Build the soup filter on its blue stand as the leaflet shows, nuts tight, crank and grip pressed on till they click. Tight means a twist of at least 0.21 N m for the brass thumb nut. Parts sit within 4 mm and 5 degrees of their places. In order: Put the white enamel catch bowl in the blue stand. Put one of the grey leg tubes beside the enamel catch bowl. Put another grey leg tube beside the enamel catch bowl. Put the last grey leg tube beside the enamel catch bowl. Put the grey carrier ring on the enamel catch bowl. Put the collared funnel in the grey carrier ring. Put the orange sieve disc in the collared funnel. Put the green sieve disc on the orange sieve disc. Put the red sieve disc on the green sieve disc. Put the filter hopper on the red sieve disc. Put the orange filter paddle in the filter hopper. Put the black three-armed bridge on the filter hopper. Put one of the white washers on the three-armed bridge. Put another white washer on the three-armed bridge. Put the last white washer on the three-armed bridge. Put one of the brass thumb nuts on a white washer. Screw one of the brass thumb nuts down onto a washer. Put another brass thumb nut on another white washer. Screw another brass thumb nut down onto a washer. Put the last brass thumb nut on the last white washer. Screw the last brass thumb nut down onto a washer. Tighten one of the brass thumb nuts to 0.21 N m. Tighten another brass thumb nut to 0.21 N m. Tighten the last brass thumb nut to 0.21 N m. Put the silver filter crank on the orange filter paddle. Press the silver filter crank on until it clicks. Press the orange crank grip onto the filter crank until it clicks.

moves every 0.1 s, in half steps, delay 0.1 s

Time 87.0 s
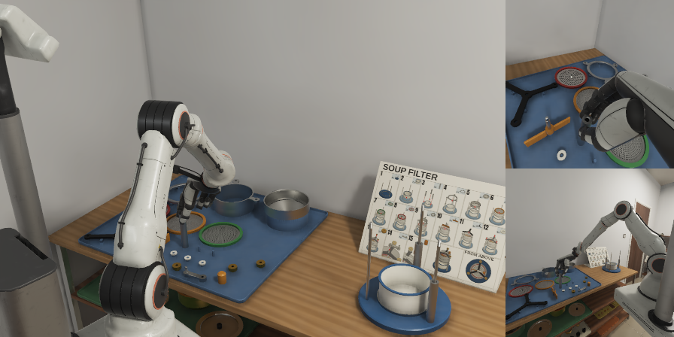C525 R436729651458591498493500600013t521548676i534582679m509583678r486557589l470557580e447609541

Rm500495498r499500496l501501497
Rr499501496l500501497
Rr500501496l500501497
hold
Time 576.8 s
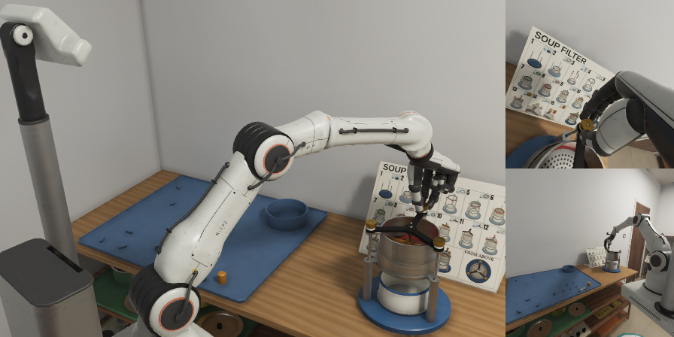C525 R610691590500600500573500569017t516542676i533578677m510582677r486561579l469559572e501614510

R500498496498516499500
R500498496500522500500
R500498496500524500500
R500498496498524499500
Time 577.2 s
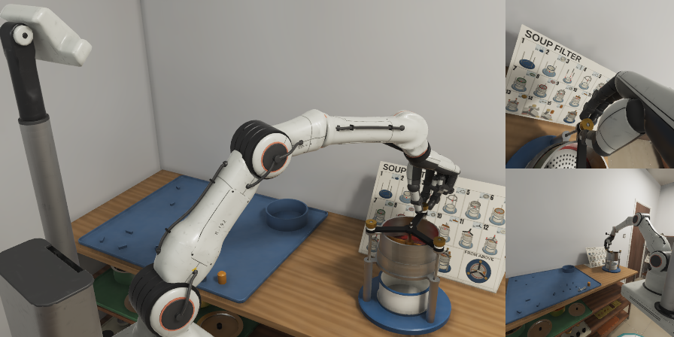C525 R611691590500600501581500558017t517542676i533578678m510582677r486561579l469559572e500613511

R499498497498524499500t515535488i497483493
R500496496498526499500
R500496496498526499500
R499498497498526499500
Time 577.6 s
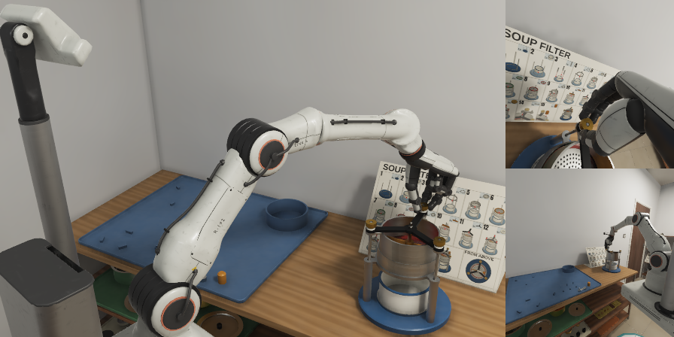C525 R611691589500600500590500543016t518542676i535578678m510582677r486561579l469559572e498612512

R499498497498526499500t516534488i495483493m498483492
R499496497498526499500
R499496497498524499500
R498496499500524500500t516535487i494481492m499486493
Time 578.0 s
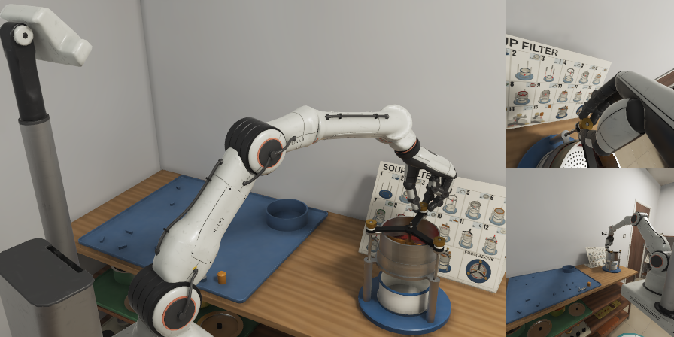C525 R611691589500600500596500528016t518542676i535579678m509580677r486561579l469559572e497612513

R499496497500526500500
R499496497498520499500
R500496500498510499500
R499498497502494501500
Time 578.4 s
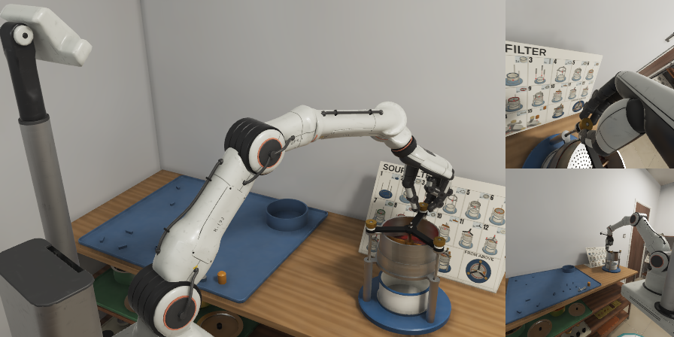C525 R611691589500600500599500514016t518542676i533579678m508580677r486561579l469559572e497613516

hold
R499498497500500500500
R498498499
hold
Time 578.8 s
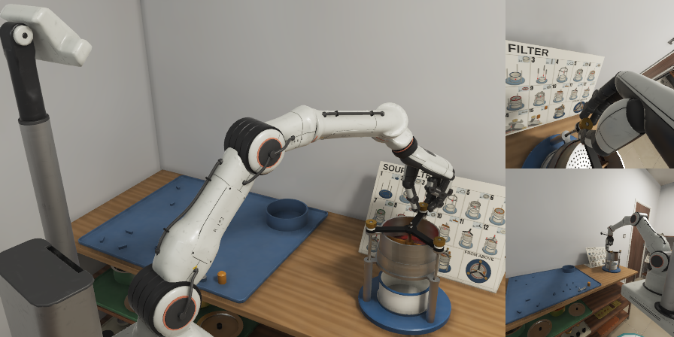C525 R611691589500600501598500518016t519542676i533580678m508580677r486561579l469559572e497613515

Rt509518495i498489496m500493497
Rt500499500i500499500m500499500
Ri500501500m500501500
Rt501499500i499502500m500502500
Rt501499500i499502500
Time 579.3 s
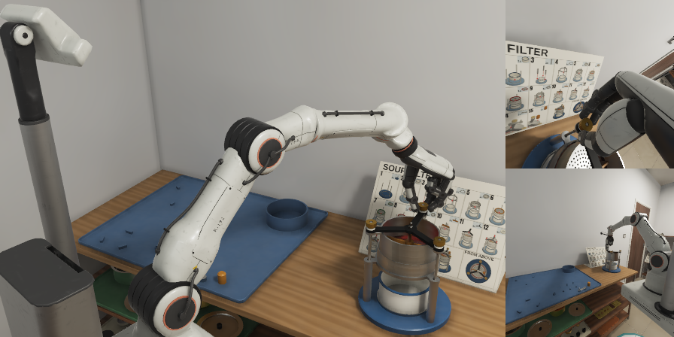C525 R611691589500600501599500517021t518539676i534582679m508581677r486561579l469559572e497613515

Rt501498500i499502500m500503500
Rt502493500i500513499m500512500r500498505l501498504
Rt502491500i500518499m500519500l500498505
Rt501495500i500513499m501513500r500496506l501498508
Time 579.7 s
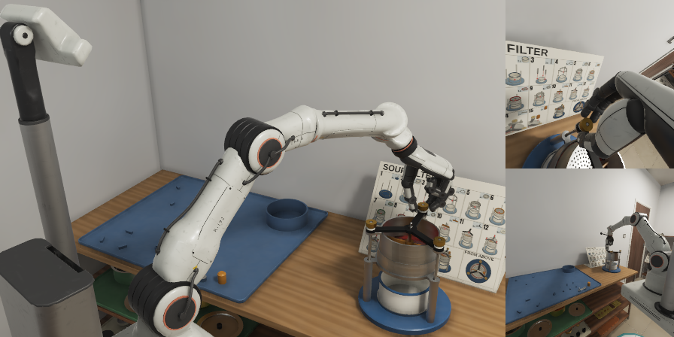C525 R611691589500600501599500517034t520535676i533590678m508590677r486559582l469558575e497613515

Rt501501500i500504500m501505500r500498507l501499506
Rt500503500r500499506l500500504
Rt500503500r500501505l500500502
Rr500500503l500500502
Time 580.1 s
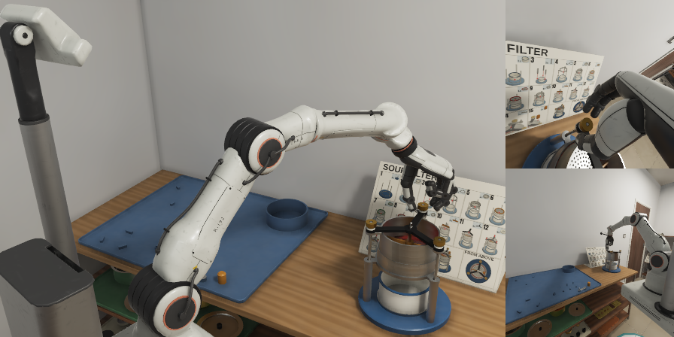C525 R611691589500600501599500517044t521534676i533599678m509599677r486557591l469556582e497613515

Rr500500503
Rl501499502
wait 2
R498496499500492500500
R498494499500478500500
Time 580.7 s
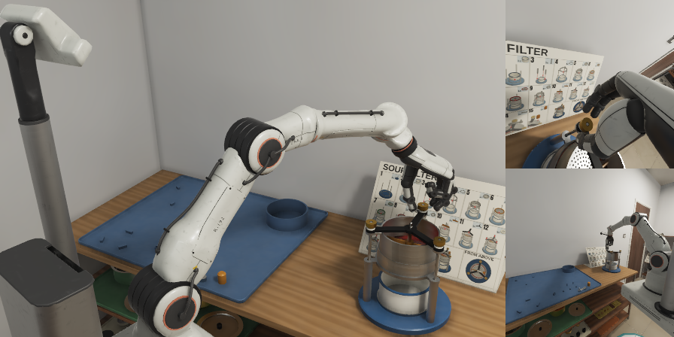C525 R611691589500600501598500517043t521535676i533599678m509599677r486557594l470555585e497613515

R499492497500468500500
R499490497502466501500
R498490499502466501500
R498490499502464501500
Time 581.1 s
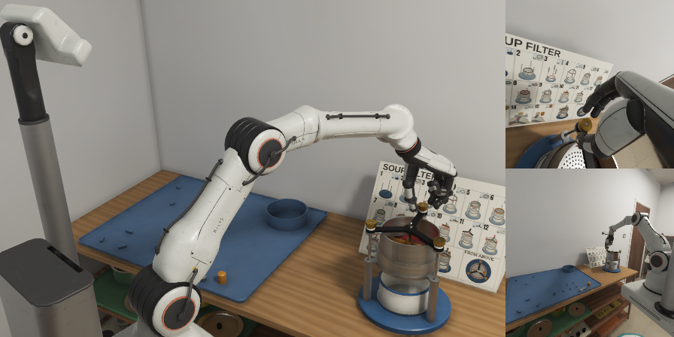C525 R611690589500600500593500537043t521535676i533599678m509599677r486557594l470555585e497612513

R499492497502464501500
R499492497502466501500
R498492499502466501500
R498490499502464501500
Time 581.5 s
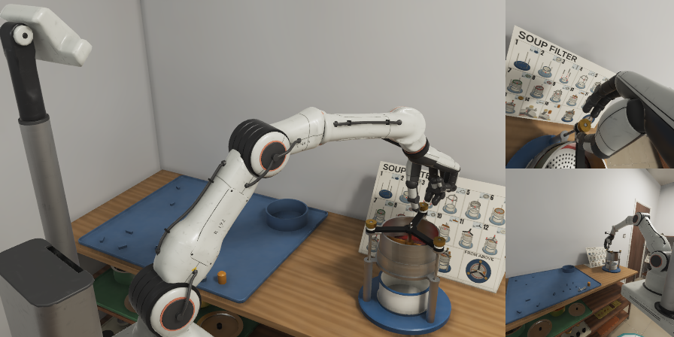C525 R610689589500600499580500560043t521535676i533599678m509599677r486557594l470555585e500613510

R498490499502466501500
R498490499502466501500
R498490499502466501500
R498490499502466501500
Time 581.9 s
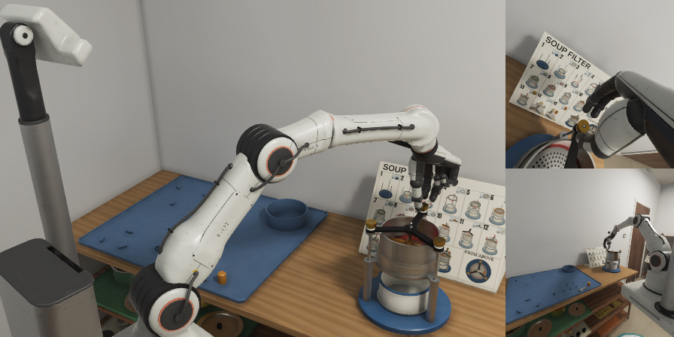C525 R610687589500600499561500579043t521535676i533599678m509599677r486557594l470555585e504615509

R499492497501466503500
R498492499501464503500
R498492499501464503500
R500492500501466503500
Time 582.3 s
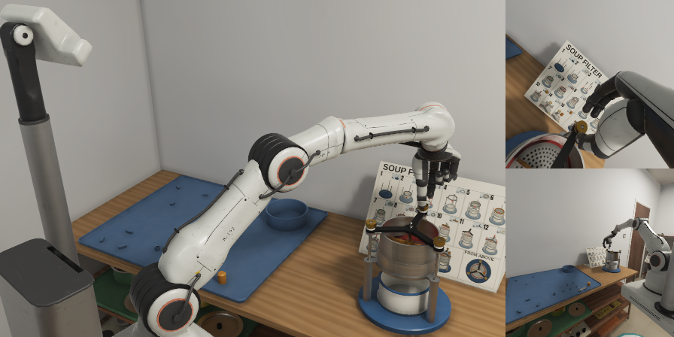C525 R610685590501600499535500594043t521535676i533599678m509599677r486557594l470555585e512623510

R498494499501474503500
hold
hold
hold
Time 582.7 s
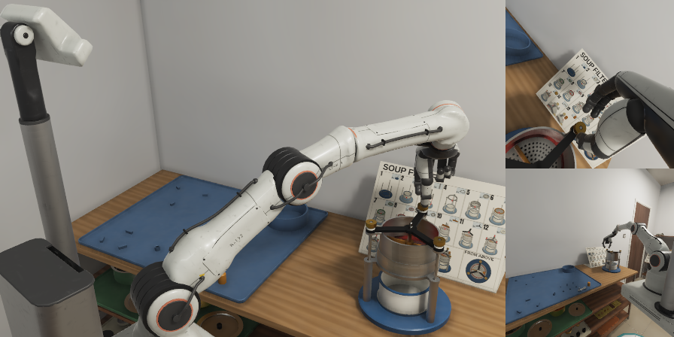C525 R610685590500600500520500598043t521535676i533599678m509599677r486557594l470555585e515629511

hold
R499508497
R499518497
R498522499
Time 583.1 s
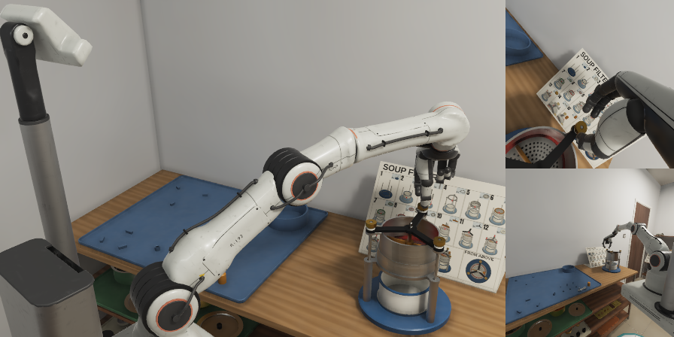C525 R610686590500600500521500598043t521535676i533599678m509599677r486557594l470555585e516629511

R496522498
R496516498
R498510499
R498504499
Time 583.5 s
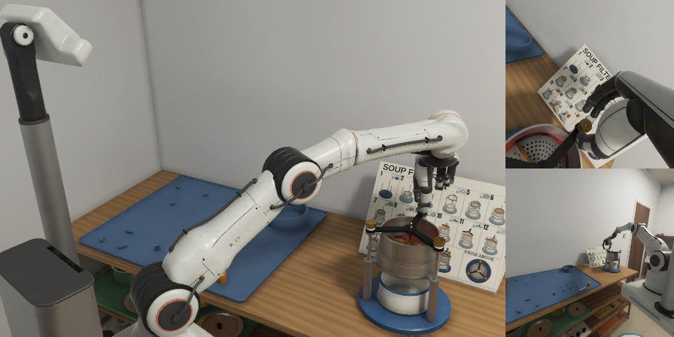C525 R610691590500600500521500598043t521535676i533599678m509599677r486557594l470555585e515629511

hold
hold
Rt500502500i500498500m500498500
Rt500504500i500496500m500496500
Ri500496500
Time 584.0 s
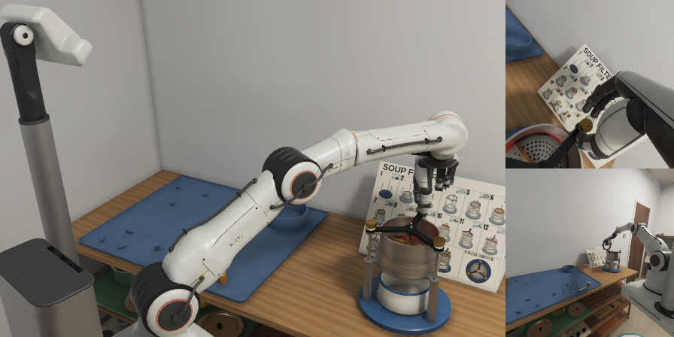C525 R610691590500600500521500598039t521537676i533596678m509597677r486557594l470555585e515629511

Rt500503500i500496500m500496500
Rt500503500i500496500m500496500
Rt500499500i500496500
Rt500498500i500496500m500496501
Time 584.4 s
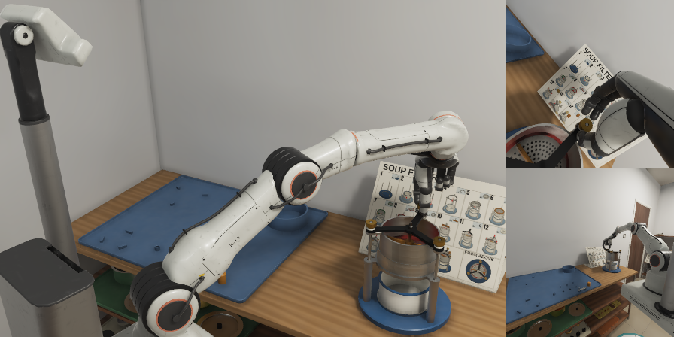C525 R610691590500600500521500598032t521538677i533591678m509592677r486557594l470555585e515629511

Ri500496500m500496501
Ri500496500m500496500
Ri500495500m500494500
Ri500495500m500495500
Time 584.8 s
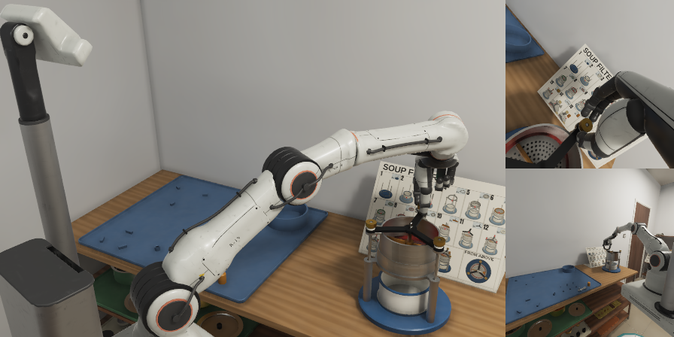C525 R610691590500600500521500598028t521537676i533586678m509587678r486557594l470555585e515629511

Ri500495500m500495500
Ri500495500m500494500
Ri500495500m500495500
Rt500502500i500499500m500499500
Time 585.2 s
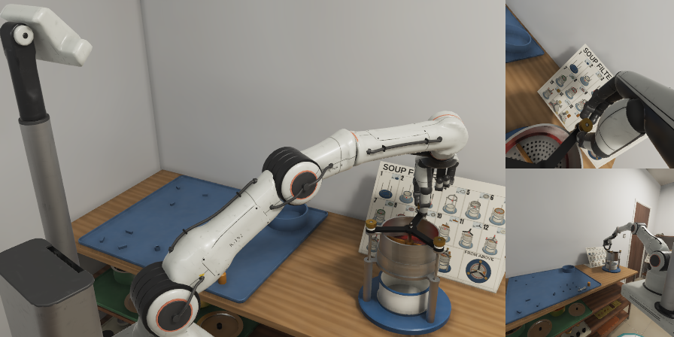C525 R610691590500600500521500598023t521537676i533581678m509581679r486557594l470555585e515629511

Rt501510498i499496498m500496497r500500498l500500499
Rt502523494i498491496m499490494r500500496l501500496
Rt503534489i497484493m499484491r500500496
Rt504534489i497484493r500500496l501501496
Rt504535488i497483493m498483492r500500496l501501496
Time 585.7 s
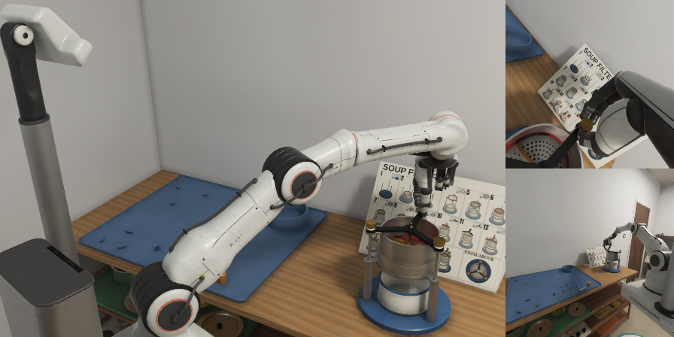C525 R610691590500600500521500598018t521540676i533579677m509580677r486557591l470555581e515629511

Rm498483492r500500496
Rr500501496l500501497
Rr500501496l500501497
hold
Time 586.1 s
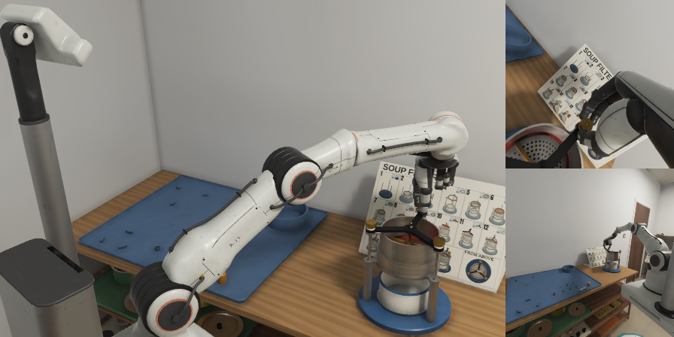C525 R610691590500600500521500598017t521541676i535578677m509579677r486557585l470557576e515629511

Rr499501496l500501497
R496498498500504500500
R498498499500512500500
R498498499500520500500r500502499l500501499
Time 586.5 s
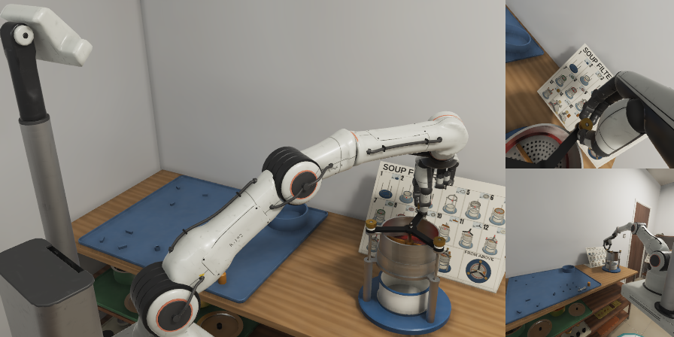C525 R610691590500600500522500598017t521541676i535578677m509580677r486558581l469558573e515628511

R498498499501522498500
R498498499501522498500
R498498499498524499500t506531490i496486495m499484493r499502499
R499498497498524499500t508534489i495484494m498483492
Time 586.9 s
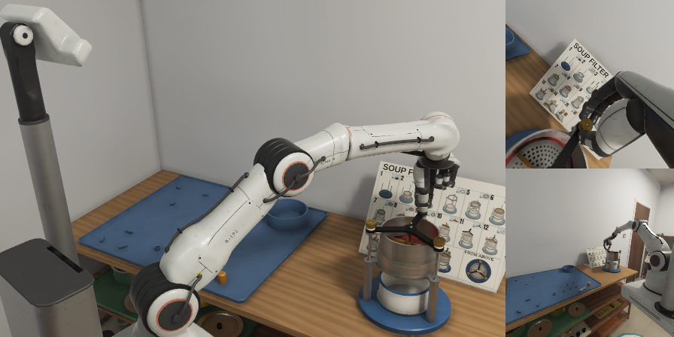C525 R610691590499600500539500592016t518541676i535578677m509580678r486560580l469559572e510621510

R499498497501524498500
R499498497501524498500t510534488
R501498498498524499500m500482491
R501498498498520499500
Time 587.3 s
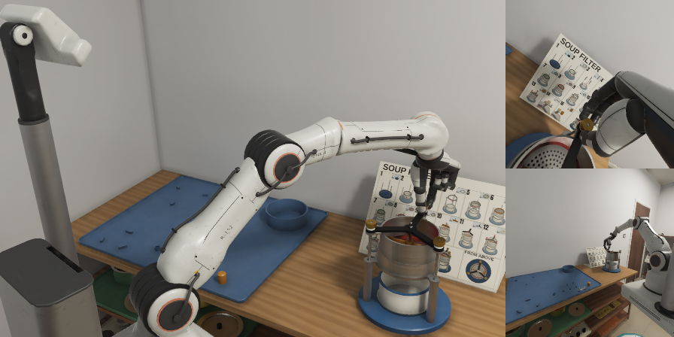C525 R610691590499600501553500585016t516542675i534578678m507580678r485561579l469559572e506618509

R502498496499516497500
R502498496499512497500
R502498496498508499500t510534488
R502498494500508500500
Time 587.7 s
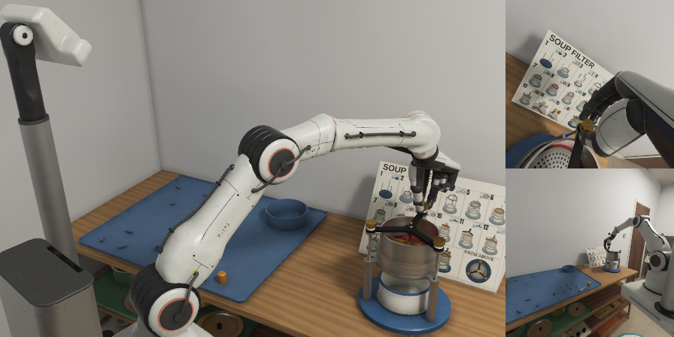C525 R610691590500600500563500578016t518541676i534577677m509581678r485561579l469559572e504616510

R502498494500510500500
R502498494498514499500t512535488
R502498496498518499500
R500498496500518500500
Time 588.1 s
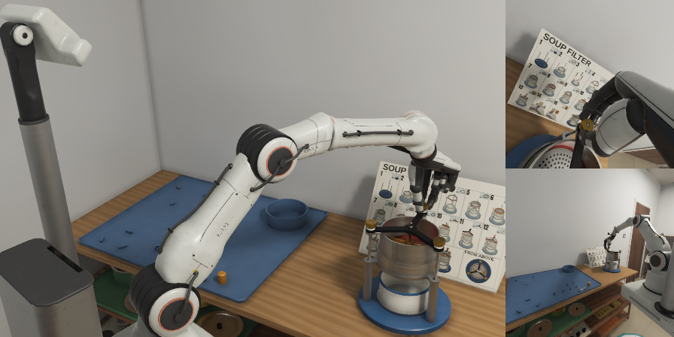C525 R611691590500600500568500573016t518541676i534578678m509580678r485561579l469559572e503615510

hold
hold
R499498497500500500500
Rt514535488i496484493
